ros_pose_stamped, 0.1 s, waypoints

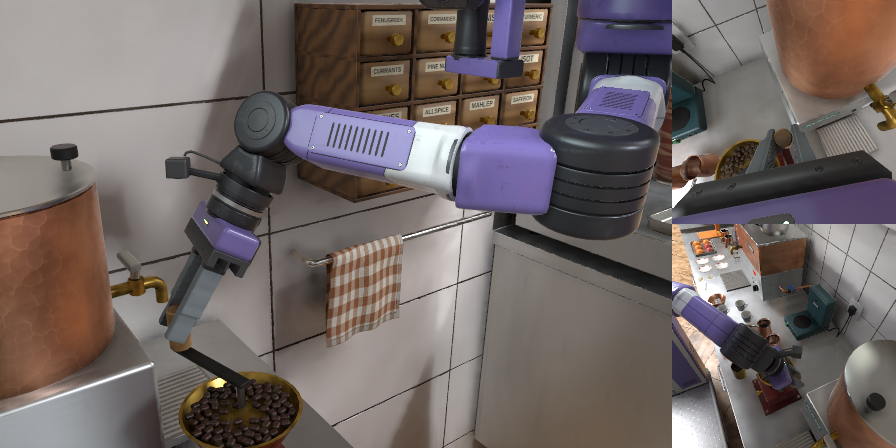R 452 648 260, 9 51 -86, 98 -17 0, 26. Camera -168 859 630, 76 -55 -36, -58 -81 1
pose: {position: {x: 0.4523, y: 0.6484, z: 0.2603}, orientation: {x: -0.738, y: -0.619, z: -0.206, w: 0.173}}
gripper: {position: 0.0259}

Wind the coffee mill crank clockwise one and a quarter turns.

pose: {position: {x: 0.4537, y: 0.6007, z: 0.2600}, orientation: {x: -0.740, y: -0.618, z: -0.205, w: 0.169}}
gripper: {position: 0.0227}
